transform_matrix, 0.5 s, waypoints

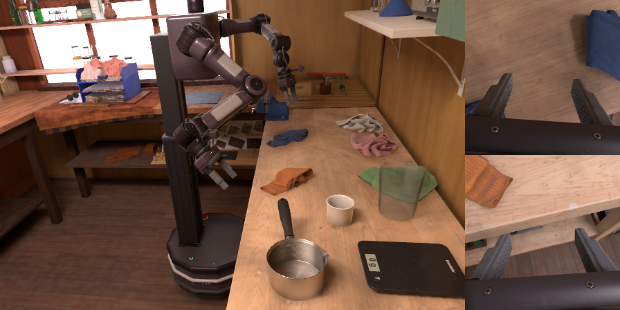R 232 -579 958, 65 -16 -74, -21 -98 3, 73. L 466 113 1021, 24 -11 -97, -42 -91 0, 68. Base. Camera 407 -1584 1514, -14 90 -42, 99 12 -7
right matrix: 0.732 -0.207 0.649 0.232 -0.134 -0.978 -0.162 -0.579 0.668 0.032 -0.743 0.958; gripper: 0.073
left matrix: 0.875 -0.422 0.237 0.466 -0.407 -0.907 -0.112 0.113 0.262 0.002 -0.965 1.021; gripper: 0.068
base: 0.000 0.000 0.000

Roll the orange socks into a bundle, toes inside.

right matrix: 0.799 -0.327 0.505 0.323 -0.207 -0.937 -0.280 -0.593 0.565 0.119 -0.816 1.010; gripper: 0.076
left matrix: 0.875 -0.422 0.238 0.466 -0.407 -0.906 -0.113 0.113 0.263 0.002 -0.965 1.021
